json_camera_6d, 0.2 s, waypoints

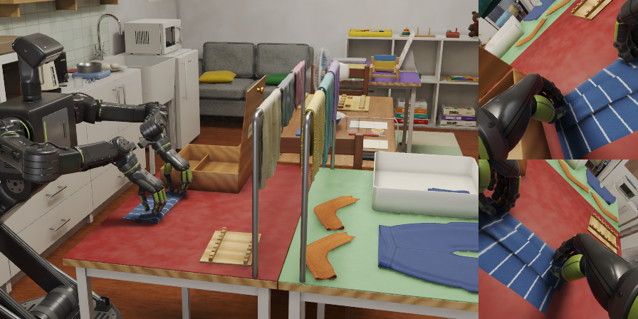R -278 152 1891, -5 93 37, 99 8 -9, 14, tips 15 33 125, 21 61 125, 4 61 125, -13 62 122, -27 64 109. L -218 102 2049, -5 96 26, -94 -13 30, 14, tips 15 -32 124, 21 -62 125, 4 -61 125, -13 -62 122, -28 -64 109. Base. Camera 1527, -1 -95 -30
{"right": {"position": [-0.278, 0.152, 1.891], "rotation": [0.112, -0.363, 0.925, 0.993, 0.085, -0.087], "gripper": 0.014, "thumb": [0.015, 0.033, 0.125], "index": [0.021, 0.061, 0.125], "middle": [0.004, 0.061, 0.125], "ring": [-0.013, 0.062, 0.122], "little": [-0.027, 0.064, 0.109]}, "left": {"position": [-0.218, 0.102, 2.049], "rotation": [-0.324, 0.233, -0.917, -0.945, -0.135, 0.299], "gripper": 0.014, "thumb": [0.015, -0.032, 0.124], "index": [0.021, -0.062, 0.125], "middle": [0.004, -0.061, 0.125], "ring": [-0.013, -0.062, 0.122], "little": [-0.028, -0.064, 0.109]}, "base": [0.000, 0.000, 0.000]}

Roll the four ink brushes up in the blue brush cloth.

{"right": {"position": [-0.278, 0.159, 1.893], "rotation": [0.117, -0.363, 0.924, 0.992, 0.086, -0.091], "gripper": 0.013, "thumb": [0.015, 0.032, 0.125], "index": [0.021, 0.061, 0.126], "middle": [0.004, 0.062, 0.126], "ring": [-0.013, 0.062, 0.122], "little": [-0.028, 0.065, 0.110]}, "left": {"position": [-0.218, 0.108, 2.051], "rotation": [-0.319, 0.232, -0.919, -0.946, -0.131, 0.295], "gripper": 0.014, "thumb": [0.015, -0.032, 0.124], "index": [0.021, -0.061, 0.125], "middle": [0.004, -0.061, 0.126], "ring": [-0.013, -0.062, 0.122], "little": [-0.028, -0.064, 0.109]}, "base": [0.000, 0.000, 0.000]}
